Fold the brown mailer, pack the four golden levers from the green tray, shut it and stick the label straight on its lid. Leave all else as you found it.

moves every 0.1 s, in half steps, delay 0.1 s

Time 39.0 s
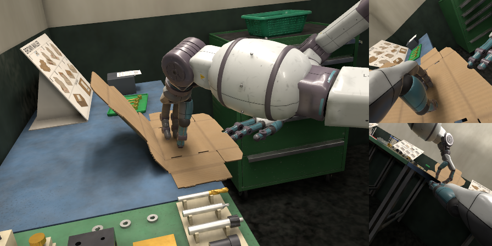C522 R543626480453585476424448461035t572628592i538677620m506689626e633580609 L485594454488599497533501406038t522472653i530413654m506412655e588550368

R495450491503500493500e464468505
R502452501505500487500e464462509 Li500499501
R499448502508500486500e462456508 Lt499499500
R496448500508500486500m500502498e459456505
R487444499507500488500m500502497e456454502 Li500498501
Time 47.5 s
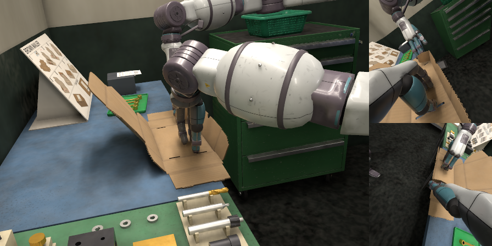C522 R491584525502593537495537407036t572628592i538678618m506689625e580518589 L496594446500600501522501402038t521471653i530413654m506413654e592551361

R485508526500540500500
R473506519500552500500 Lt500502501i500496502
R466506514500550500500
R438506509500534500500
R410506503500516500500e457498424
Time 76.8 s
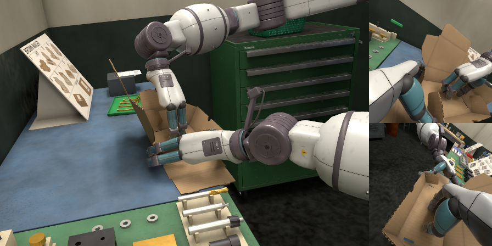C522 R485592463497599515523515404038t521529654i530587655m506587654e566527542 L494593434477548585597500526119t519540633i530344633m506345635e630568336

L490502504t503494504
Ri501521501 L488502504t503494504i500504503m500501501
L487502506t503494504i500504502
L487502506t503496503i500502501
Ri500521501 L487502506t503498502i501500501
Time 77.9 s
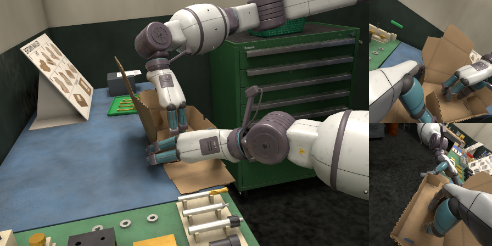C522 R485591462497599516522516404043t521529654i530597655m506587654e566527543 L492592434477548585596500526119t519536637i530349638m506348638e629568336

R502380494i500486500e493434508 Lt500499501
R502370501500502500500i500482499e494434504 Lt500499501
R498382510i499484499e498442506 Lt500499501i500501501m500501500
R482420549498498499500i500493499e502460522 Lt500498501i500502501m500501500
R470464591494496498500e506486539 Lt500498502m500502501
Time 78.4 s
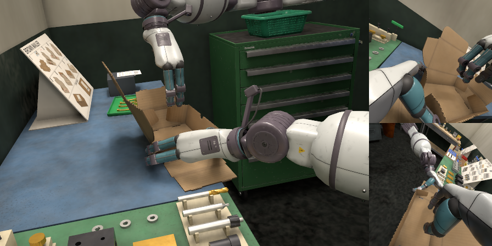C522 R486562461496599517519517403040t521529654i530590655m506587654e565512545 L492592434476548584596500528119t521534638i530349638m506348639e629569337

R463492619493496497500e505502545 Lt500497502i500503501
R461496622493496497500e508502540 Lt500497502
R465504619493496497500e506504533 Lt500497502i500503502m500501501
R465500619493496497500e506498524 Lt500497502
R465502619494496498500 Lt500497502i500502501m500501500
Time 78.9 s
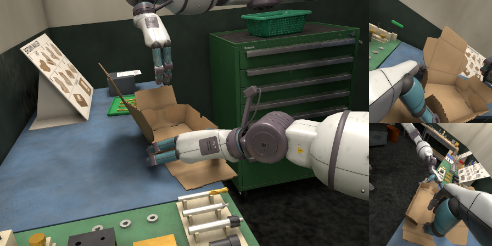C522 R477557489497599510523510403038t521529654i530588655m506587654e567511556 L492592435476548584596500528119t521530641i530352639m506350640e629570337

R464508615493498497500 Lt500496503i500503502m500502501
R474538591483504495500
R485572563473512493500 Lt500497502i500503502
R496602537466520493500 Lt500496502i500503501m500502501
R501606518464522494500e521584545 Lt500495502i500504502m500503502
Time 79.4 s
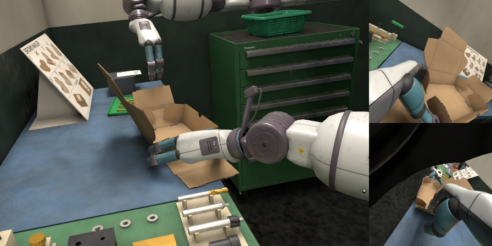C522 R470564514501600495521495402038t521529654i530588655m506587654e568516558 L492592434476548584596500528119t521525645i530356642m506352641e629569337

R503572508475514497500 Lt500498501i500502502
R502526501490506498500 Lt500502499i500499501m499500501
Li500499501m499501502
Lt500506497i500496498m500498499
Lt498509495i500494497m500496498
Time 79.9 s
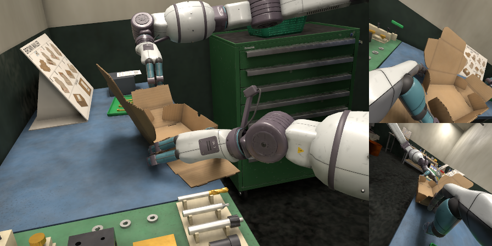C522 R470578515503597477511476403038t521529654i530588655m506587654e571527564 L492592434476548584596500528119t521524645i529357644m506354643e629569337

Lt497508496m500496498
Lt500505497
hold
hold
R503498499 L503496497
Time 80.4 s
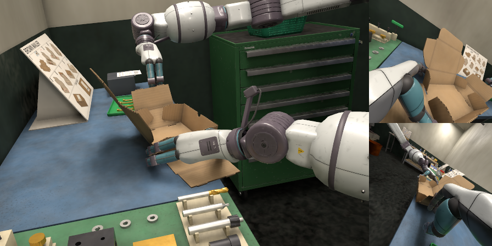C522 R470578515503597477511477403038t521529654i530588655m506587654e571527564 L492593434476548584596500528119t520533641i529351641m506351642e629569337

R503498499 L505494498
L505496498
hold
hold
hold
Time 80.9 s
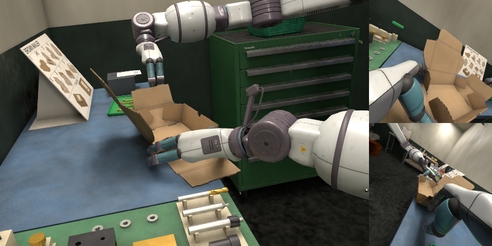C522 R471578515503597477511477403038t521529654i530588655m506587654e571527565 L493592434476548584596500528119t520533641i529351641m506351642e630569336

hold
R503500499
R504498500 L502496501
L504496501
R502498501
hold
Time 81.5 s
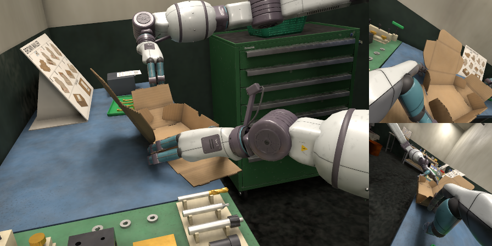C522 R471578515503597477511477403038t521529654i530588655m506587654e571528566 L493591434476548584596500528119t520533641i529351641m506351642e630569336

hold
Lt501501500
L501500503t501505497i501497497m500496497
L501502507t501507493i501493494m500493494
L501504509t501509491i500490491m500490491
L501504509t501507492i500492492m500492492
L501502509t500504496
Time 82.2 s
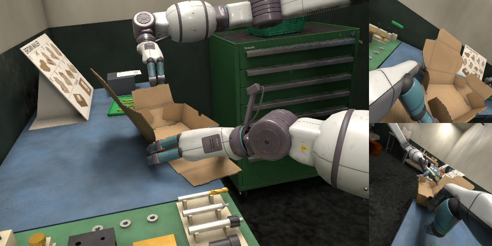C522 R471577515503597477511477403038t521529654i530588655m506587654e572528566 L493592435476548584596500528119t521540634i530345635m506344636e630570337

L503502510500498500500
L503502514498494499500
L505504519500488500500
L503504520500484500500
L500502515500484500500
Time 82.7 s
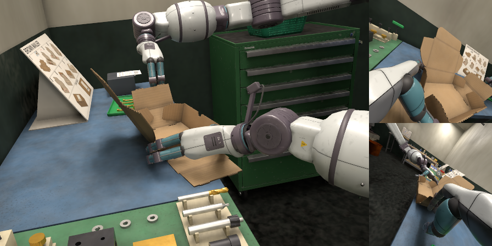C522 R471577515503597477511477403038t521529654i530588655m506587654e572528566 L494592438472548583595500532119t521544630i530340630m506339631e631576341

L498498514500484500500
L497500512500484500500
L499502508500490500500e504524521
Le501506507
hold
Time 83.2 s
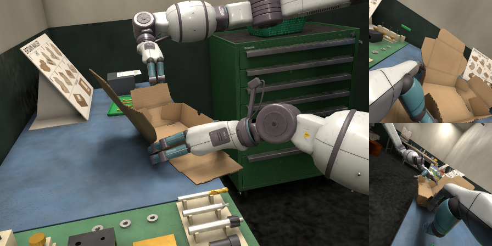C522 R471577515503597477511477403038t521529654i530588655m506587654e572528566 L493592441462549579590500544119t521545630i530340630m506339631e634586349

hold
R491468511513496501500
R482432519526492504500
R481400493541490506500
R491400458549492507500
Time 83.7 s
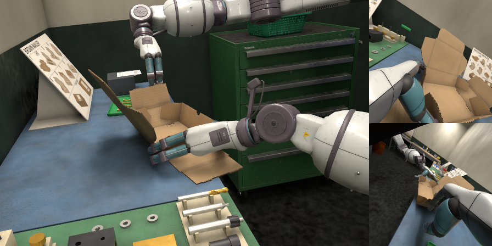C522 R469571518502599485514485402038t521529654i530588655m506587654e570521563 L493593442462549579590500544119t521545630i530340630m506339631e634586349

R508426415538494507500e490438472
R527466395520496504500e497474492
R540494389508496501500e500498500
R541498387506498502500e498500495
R543498383504498501500
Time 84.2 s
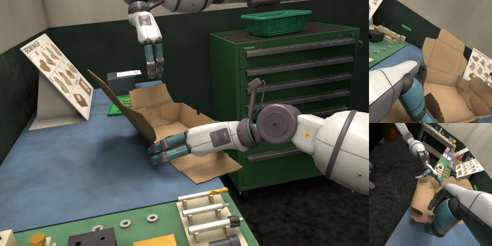C522 R473557498498599512519512403038t521529654i530588655m506587654e567509557 L493593441462548579590500544119t521545630i530340630m506339631e634586349

R545500382504498500500
R541514387504498500500
R535536402504498501500e495514465
R521574444e499532482
R507604481e503550497
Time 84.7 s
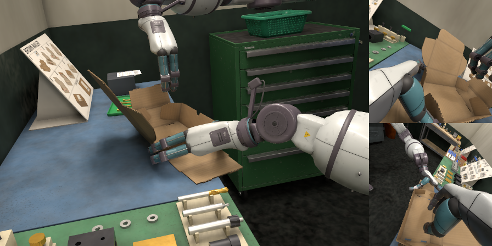C522 R484560469497598518520518404038t521529654i530588655m506587654e565511549 L493592441462548579590500544119t521545630i530340630m506339631e634586349

R501626503e504564500
R500620504e505564498
R499586502e505544498
R501554498
R501534498
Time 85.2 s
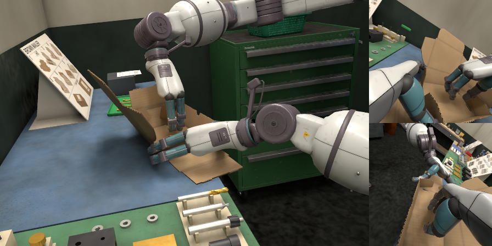C522 R484588467497598517520518404038t521529654i530588655m506587654e566525547 L493593442462549579590500544119t521545630i530340630m506339631e634587349

R502532501
R499520502
R499516504
hold
Ri500502501
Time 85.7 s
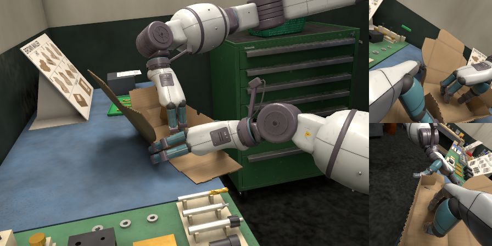C522 R485592466496599516520516403037t521529654i530586654m506587654e567528546 L494592441462548579590500544119t521545630i530340630m506339631e634586349

Ri500503501 Lt500498501i500502502m500502502
L501500503500498500500t500494504i500505505m500506505
L504500506500496500500t500492508i500508508m500509508
Ri500504501 L504502510500496500500t500489510i500500501m500510510
L506502513500496500500t500488510i500498498m500511510
Ri500505501 L506504513500496500500t501492507i500503502m500499499
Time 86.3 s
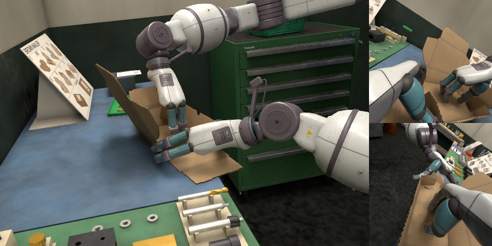C522 R485592466497599516520516403037t521529654i530585654m506587654e567528546 L494592442460548578589500546119t520537637i530345635m506348639e635588351

R499514504 L504504512500494500500t501500499i500507505
Ri500507502 L499504508t501504495i500510507m500497496
Ri500508502m499502500 L496502505t501502497
Ri500509502 L495500502t502498501i500505503m500502501
Ri500510502 L496500500t502496504
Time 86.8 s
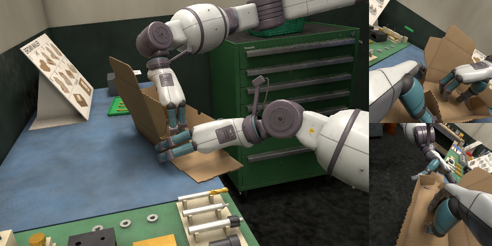C522 R485592466497599516520516403036t521529654i530584654m506587654e567528546 L496592443458548577588500548119t520536637i529349638m506348639e636591353

L494502500t502496503i500503502
Ri500511502 L494502498i500504502m500501500
Rm501500500 L494500498t500497502m500502501
Ri500511502 L494500498
Ri500512502m500499500 L493500497i501502501
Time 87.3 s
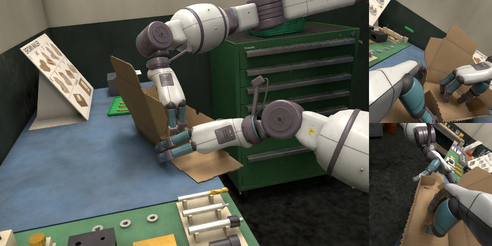C522 R485592467497599516520516403037t521529654i530585654m505588654e567528546 L495592443458548577588500548119t521532640i529352640m506350640e636591353

L493502495t500498501i501502502
Ri500513502 L496502494t500497501i501504502m500502501
L496502494t500496503i500504503m500503502
Lt500495503i500505503
Ri501513502 Lt500494503i500505503m500503502
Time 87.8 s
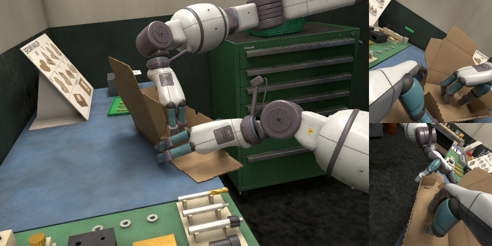C522 R485592467497599516520516403037t521529654i530585654m505587654e567528546 L494592442458548577588500548119t521529643i530355642m506353641e636590352

Ri501514502 Lt500493503i500505503m500503502
Lt500492503i500505503m500503502
Lt500492503i500506503m500503502
Ri500515501 Lt500491502i500507503m500504502
Lt499493502i500507503m500503502
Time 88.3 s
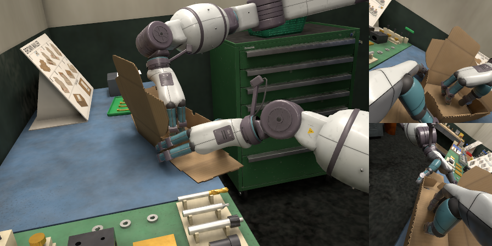C522 R484592467497599516520516403037t521529654i530586655m505587654e567527546 L494592442457548577587500549119t521523646i530359645m506357644e636590352

hold
Ri500515502 Li500505503m500502502
Lt499499501i500502502m500501502
Lt499501500i500500501m500500501
Ri501515502 Lt499503499i501500501m500499501
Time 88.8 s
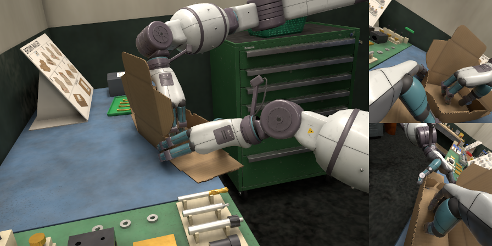C522 R485592467497599516520516403038t521529654i530587654m505587654e567527546 L494592442457548577587500549119t521519647i530363648m506361647e636590352

R501510496 L497500501t500503499m500500501
R503504497 L499498504m500500501
R505504498502502501500 L497496503500504500500t501501500i500500501
R504506500502504501500 L496498500500506500500t501501500
R503506499502508501500i500508501 L492498499498510499500i500501500e485472479
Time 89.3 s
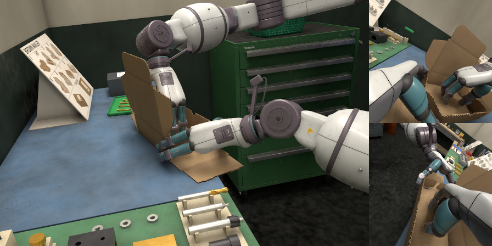C522 R485592467497599516520517403041t521529654i530593655m505587654e567527547 L494591442458548577588500548119t520522646i530361648m506361649e635590352

R503508499502510501500i500506501 L490500498498512499500t501501500i501501500e483464474
R503508499502512501500i500504500 L488500497500514500500e482460471
R502508501500514500500i500502500 L489502496500514500500m500499500e481458473
R504508501500516500500i500501500 L489502496500516500500e479456472
R504506501502514501500i499500500 L489500496500516500500
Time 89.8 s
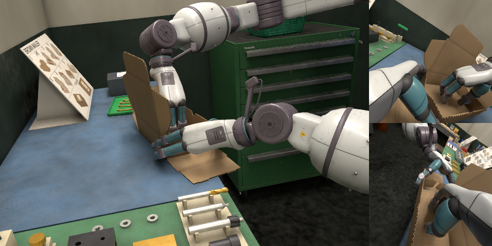C522 R486592466498599517511517402042t521529654i530594656m505587654e567527551 L492591442466548580592500539119t521525646i530360647m506360649e631582347

R502506501502514501500i500499500 L489502496500514500500
R502506501502512501500i500498500 L489500496500512500500
R502506501500510500500i501497500 L491500496500510500500
R501506503501506498500i501497500 L493500495500508500500
Ri500497500
